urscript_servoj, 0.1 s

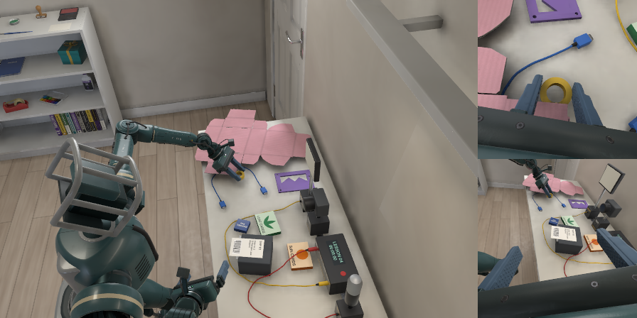R joints 33 44 11 142 -75 84 -25, 313 -138 301, 31 87 -39, 91 -14 40, 110. L joints 98 91 -116 95 -65 34 -40, 477 479 40, 62 -29 -73, -44 -90 -1, 43. Torso joints 257. Base. Camera 377 -829 1342, 6 73 -68, 99 -14 -7
servoj([0.5803, 0.7707, 0.1844, 2.4792, -1.3071, 1.4600, -0.4343]) # right
rq_move(0) # right
servoj([1.7055, 1.5917, -2.0229, 1.6549, -1.1329, 0.5850, -0.6950]) # left
rq_move(155) # left
set_torso([0.257])
set_base([0.000, 0.000, 0.0000])

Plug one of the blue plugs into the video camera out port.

servoj([1.6723, 1.6034, -2.0177, 1.7295, -1.4111, 0.4977, -0.3372]) # left
rq_move(163) # left
set_base([0.000, 0.000, -0.0001])
